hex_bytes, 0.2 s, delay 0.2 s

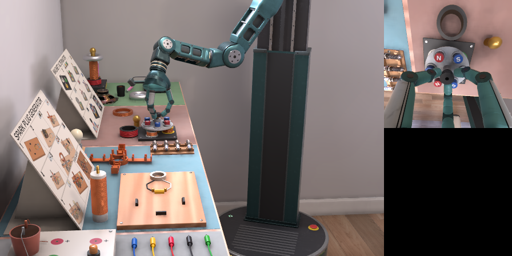R -123 587 1937, -1 100 1, 33 -1 94, 29, tips 0 -24 151, 19 11 151, -19 11 151. Base. Camera 1470, 0 31 95, 100 -1 0

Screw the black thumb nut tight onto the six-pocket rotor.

8058058027F87F12A5CFB800800800800800800800800800800800800
